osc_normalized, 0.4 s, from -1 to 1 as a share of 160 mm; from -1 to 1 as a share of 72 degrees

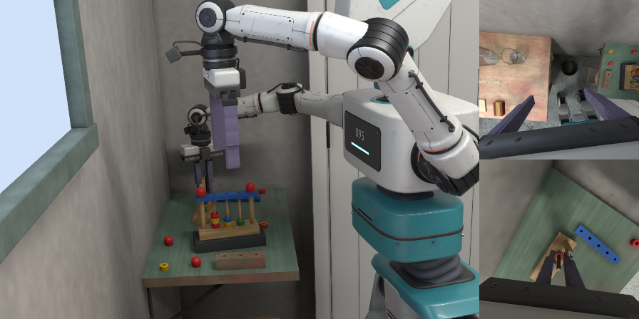R 417 -660 63, 0 0 -100, -98 -18 0, 22. L 474 121 415, 0 0 -100, 0 -100 0, 128. Base. Camera 674 1291 750, -18 -94 -28, -98 21 -6

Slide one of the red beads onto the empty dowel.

[-0.001, 0.001, -0.148, 0.000, 0.000, 0.000, 1.00, 0.000, 0.000, 0.000, 0.000, 0.000, 0.000, -1.00, 0.000, 0.000, 0.000]
